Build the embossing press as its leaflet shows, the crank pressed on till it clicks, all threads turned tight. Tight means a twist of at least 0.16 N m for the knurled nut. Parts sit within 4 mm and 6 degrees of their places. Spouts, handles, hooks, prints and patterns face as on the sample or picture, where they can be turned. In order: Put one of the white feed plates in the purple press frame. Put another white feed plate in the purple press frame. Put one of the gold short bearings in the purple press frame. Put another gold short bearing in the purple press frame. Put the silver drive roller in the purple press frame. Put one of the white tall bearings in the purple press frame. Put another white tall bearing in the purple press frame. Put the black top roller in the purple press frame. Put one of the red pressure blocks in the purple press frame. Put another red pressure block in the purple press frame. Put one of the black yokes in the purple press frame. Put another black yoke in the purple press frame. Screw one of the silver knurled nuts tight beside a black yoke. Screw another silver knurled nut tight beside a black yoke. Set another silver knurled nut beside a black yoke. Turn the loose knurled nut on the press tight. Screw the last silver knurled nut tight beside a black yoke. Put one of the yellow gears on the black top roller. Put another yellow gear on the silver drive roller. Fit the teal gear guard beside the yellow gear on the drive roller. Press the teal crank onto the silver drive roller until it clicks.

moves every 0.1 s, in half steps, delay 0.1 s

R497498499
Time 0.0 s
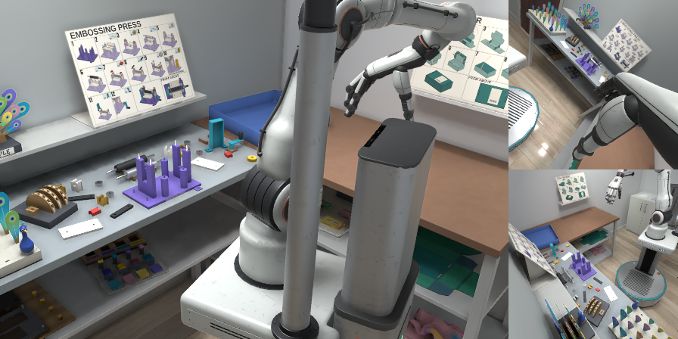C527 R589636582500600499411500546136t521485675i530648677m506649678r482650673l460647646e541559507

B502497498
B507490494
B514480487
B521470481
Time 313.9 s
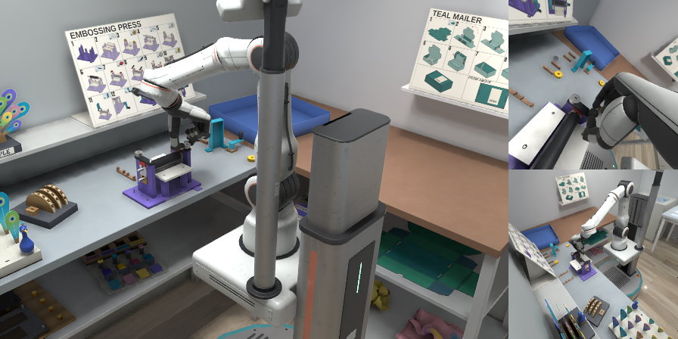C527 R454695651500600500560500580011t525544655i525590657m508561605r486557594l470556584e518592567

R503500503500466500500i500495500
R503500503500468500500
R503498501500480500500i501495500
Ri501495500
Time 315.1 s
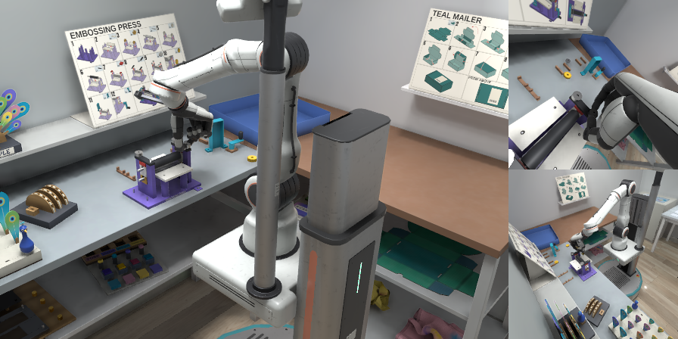C527 R454695651500600501547500588006t524545655i526583656m509562598r487557588l470556579e522592564

R500500500498572501500m500500496r500501496l500501497
R498500501497574499500t502519491m500500496r500501496l500501497
R498500501497576499500m500501496r500501497l500501497
R498500501497576499500
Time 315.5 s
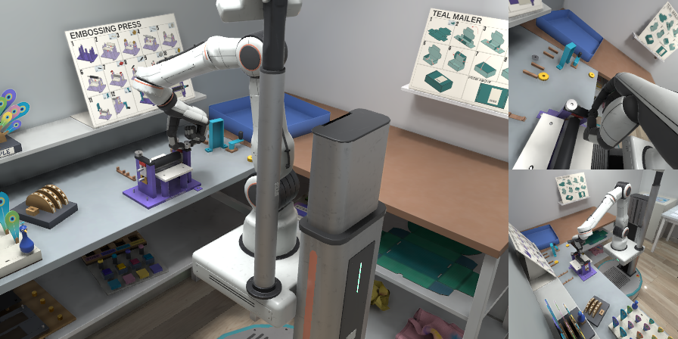C527 R454695651499600501584500555006t524545655i525583656m509562592r486557582l470558575e509593573

R498500501498574501500m500502498r499502498l500501499
R498500501498574501500
R498500501498564501500
R498500501498546501500t505519492r500502499
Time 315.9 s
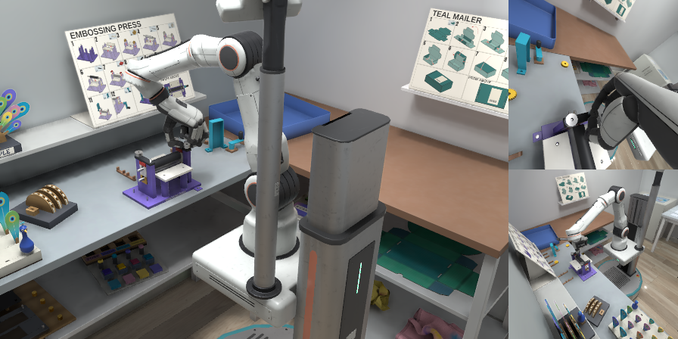C527 R454695651500600502600500502007t522545655i525584656m509564589r486559580l469559573e498597583

R500498500496528502500
hold
R500500500498504501500
R500500500500502500500
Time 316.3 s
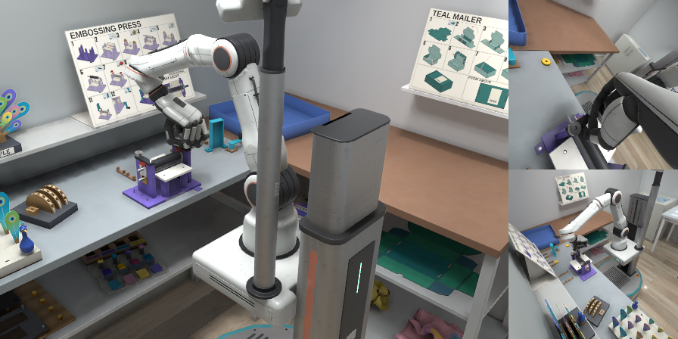C527 R454695651500600501598501479007t521545655i525584656m509564589r486561579l469559573e495599588

Rt507519491
hold
R499498498498504501500
R499498498498512501500
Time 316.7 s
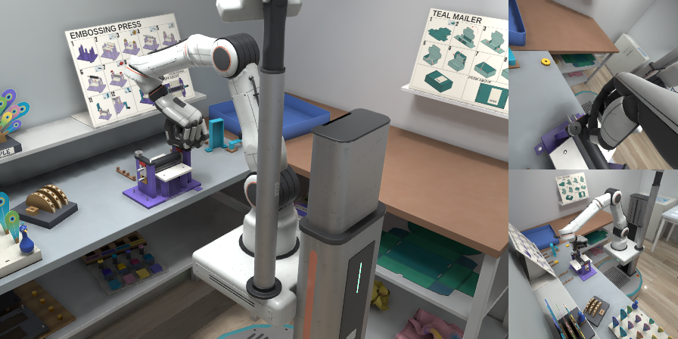C527 R454695651500600501598500479007t521545654i525584656m509564589r486561579l469559573e494599588

R499498498498516501500
R499498498500518500500
R499498498500516500500
hold
